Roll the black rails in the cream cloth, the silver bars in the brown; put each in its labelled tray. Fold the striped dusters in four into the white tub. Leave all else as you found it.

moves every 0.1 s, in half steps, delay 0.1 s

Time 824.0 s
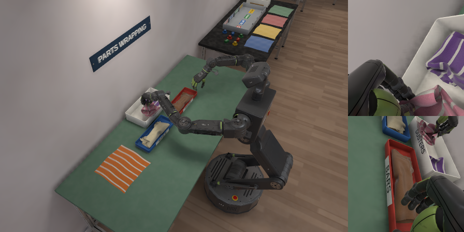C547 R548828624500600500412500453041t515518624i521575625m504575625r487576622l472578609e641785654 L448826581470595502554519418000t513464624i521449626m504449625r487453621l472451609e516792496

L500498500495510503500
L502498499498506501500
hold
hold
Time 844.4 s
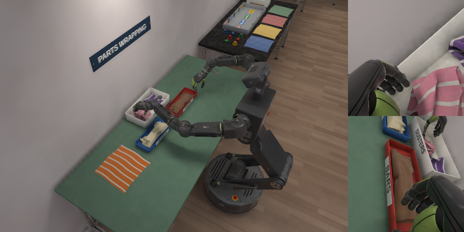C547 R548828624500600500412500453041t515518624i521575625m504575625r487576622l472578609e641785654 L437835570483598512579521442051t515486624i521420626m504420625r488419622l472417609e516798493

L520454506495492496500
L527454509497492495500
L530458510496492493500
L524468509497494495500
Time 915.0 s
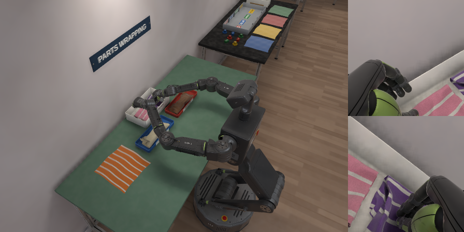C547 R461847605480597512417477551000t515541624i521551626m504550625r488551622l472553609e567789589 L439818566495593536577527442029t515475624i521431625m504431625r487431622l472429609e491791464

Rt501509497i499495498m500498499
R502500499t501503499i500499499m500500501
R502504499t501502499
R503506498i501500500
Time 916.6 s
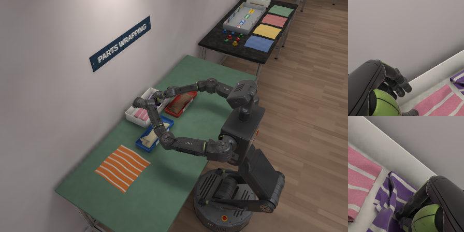C547 R461851605481597512417477551000t513542623i522546624m503548624r488547622l472549609e567791588 L439818566495593536577526442029t515475624i521431625m504431625r487431622l472429609e491791464

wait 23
R502496499
R501494497
R497494499
R493496504
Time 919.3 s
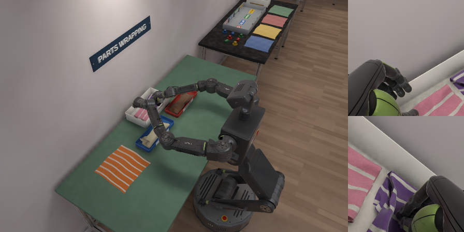C547 R461851605481597512417478551000t513542623i521547624m503548624r488547622l472549609e566791588 L439818566495593536577527442029t515475624i521431625m504431625r487431622l472429609e491791464

R491496505501500502500
R491496505
R490496506501500502500
R490496506
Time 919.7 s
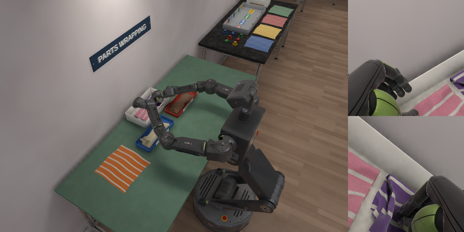C547 R459850606480597512417477551000t513542623i521547624m503548624r488547622l472549609e564792586 L439818566495593536577527442029t515475624i521431625m504431625r487431622l472429609e491791464

R491498505502500503500
R491498505
R491498508
R491496505501500502500
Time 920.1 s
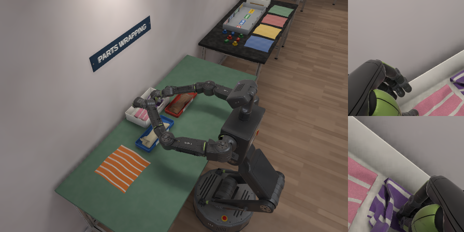C547 R456850608479597513418475551000t513542623i521547624m503548624r488547622l472549609e562793583 L439818566495593536577527442029t515475624i521431625m504431625r487431622l472429609e491791464

R495496503
R497496502
hold
hold
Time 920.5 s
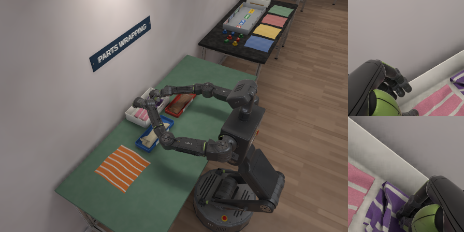C547 R454850610478597513418475551000t513542623i521547624m503548624r488547622l472549609e559794579 L439818566495593536577527442029t515475624i521431625m504431625r487431622l472429609e491791464

hold
hold
hold
R505496497
hold
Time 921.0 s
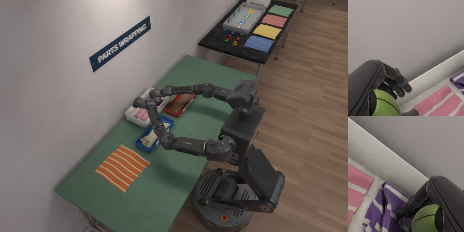C547 R454850610478597513418475551000t513542623i521547624m503548624r488547622l472549609e559794579 L439818566495593536577527442029t515475624i521431625m504431625r487431622l472429609e491791464

hold
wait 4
R506498499
R506500499
R504502500
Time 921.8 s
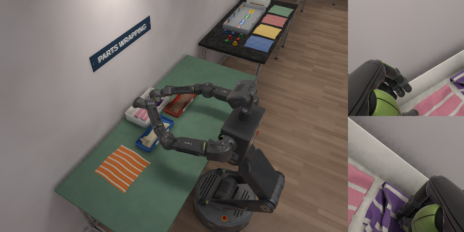C547 R454850610478597513418475551000t513542623i521547624m503548624r488547622l472549609e559794579 L439818566495593536577527442029t515475624i521431625m504431625r487431622l472429609e491791464

R503502498
R505502497501500502500
R505502497
R504502500
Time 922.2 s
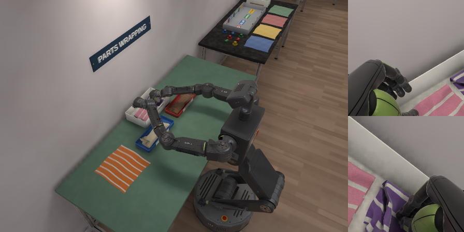C547 R454851610478596514418474551000t513542623i521547625m503548624r488547622l472549609e559794579 L439817566495593536577527442029t515475624i521431625m504431625r487431622l472429609e491791464

R503498498
hold
hold
hold
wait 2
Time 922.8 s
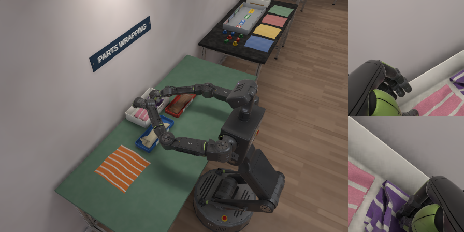C547 R454851610478597514418474551000t513542623i521547625m503548624r488547622l472549609e559795579 L439818566495593536577527442029t515475624i521431625m504431625r487431622l472429609e491791464

hold
R505498497
R510500496
R513500494
R513500494
R512502493
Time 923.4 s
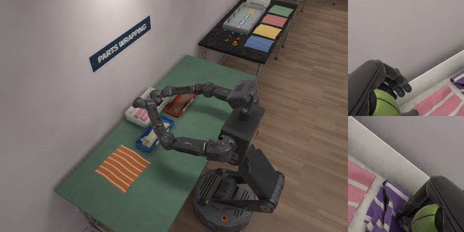C547 R455851609478596514418474551000t513543623i521547625m503548624r488547622l472549609e561794581 L439818566495593536577527442029t515475624i521431625m504431625r487431622l472429609e491791464

R514502492
R514504492499500498500
R514504492
R513504494t504514495m501496498
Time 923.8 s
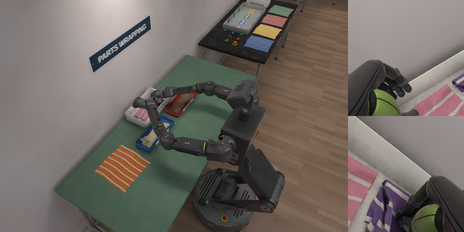C547 R457851608478597514418474551000t513543623i521548625m503548625r488547622l472549609e563794584 L439817566495593536577527442029t515475624i521431625m504431625r487431622l472429609e491791464

R510504496
hold
R505504497
Ri498491496
hold
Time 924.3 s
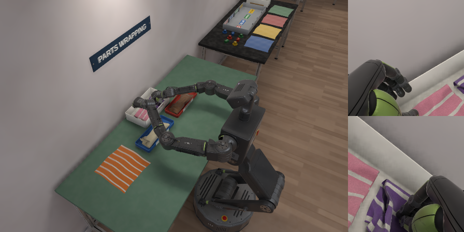C547 R458851607478597514418474551000t513544623i522548625m503549625r488547622l472549609e564793586 L439817566495593536577527442029t515475624i521431625m504431625r487431622l472429609e491791464

hold
R504502500t504505498i500499500m500502500r499507501l498506501
R504500500t503489501i501513502m500513501r499517501l498518501
R504496500t503478501i501523501m500522500r500525500l500526500
R503492498t502475501m500517500l501520499
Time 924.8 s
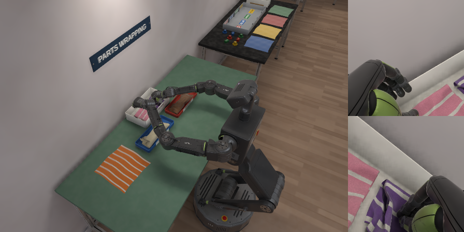C547 R458851607478597514418474551000t513543623i521551626m503552625r487553623l471555610e564793586 L439818566495593536577527442029t515475624i521431625m504431625r487431622l472429609e491791464

R502490499t501475501i500517499m501514500
R502492499t500481500i500508498r500505499l501504499
R502492499t500486500
R502492499i500501499
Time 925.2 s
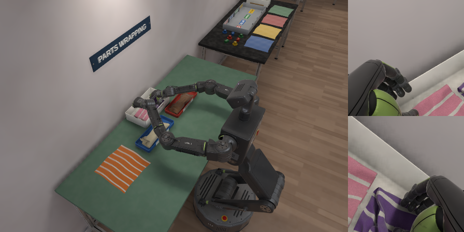C547 R458849607478597514418474551039t515518623i521573626m504573625r487573622l472575609e564792586 L439817566495593536577527442029t515475624i521431625m504431625r487431622l472429609e491791464

R502490499
R500488500t500499501
R500488500t500504501
R500490500t500508501
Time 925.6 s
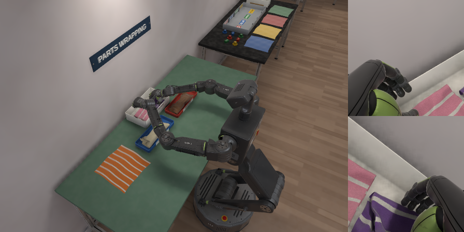C547 R458848607478597513418475551049t515510624i521574625m504574626r487574621l472576609e564792586 L439818566495593536577527442029t515475624i521431625m504431625r487431622l472429609e491791464

R501490502t500508500
R499490503501500502500
R498492504
R498492504501500502500
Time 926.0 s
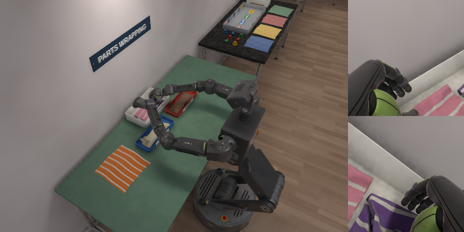C547 R457846608478597514418474551041t515518624i521574625m504574626r487574621l472576609e564791586 L439817566495593536577527442029t515475624i521431625m504431625r487431622l472429609e491791464

R495492503502500503500
R493492504
R491492505501500502500
R494492509
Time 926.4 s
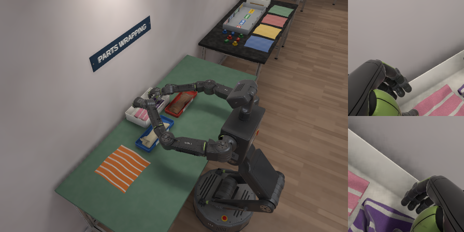C547 R455845609476596515418472550040t515519624i521574625m504574626r487574621l472576609e563791584 L439818566495593536577527442029t515475624i521431625m504431625r487431622l472429609e491791464

R494494506501500502500
R497496502
hold
hold
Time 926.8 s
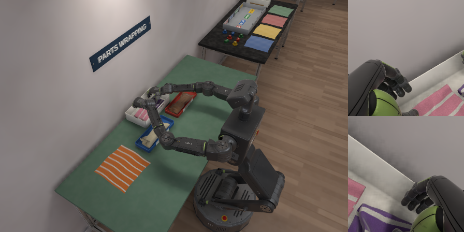C547 R453845611476596515418471550040t515519624i521574625m504574626r487574621l472576609e560792581 L439818566495593536577527442029t515475624i521431625m504431625r487431622l472429609e491791464

hold
R503500498501498502500
R502504499501494502500
R501506497500492500500
R500508496500492500500
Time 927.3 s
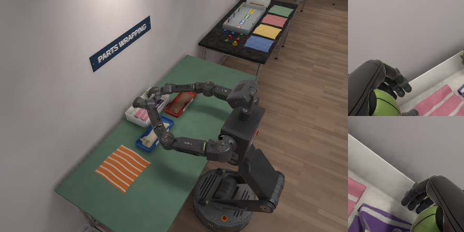C547 R453845611475596515418471548040t515519624i521574625m504574626r487574621l472576609e560793581 L439817566495593536577527442029t515475624i521431625m504431625r487431622l472429609e491791464

R501508497501490502500
R503508498501490502500
R503506498
R503508498500498500500
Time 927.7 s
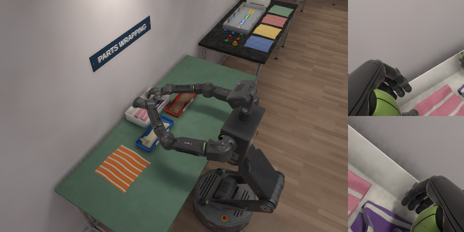C547 R452848611473595513414470542040t515519624i521574625m504574626r487574621l472576609e560795580 L439818566495593536577527442029t515475624i521431625m504431625r487431622l472429609e491791464

R505508497
R505506497
R503506498
R505498497
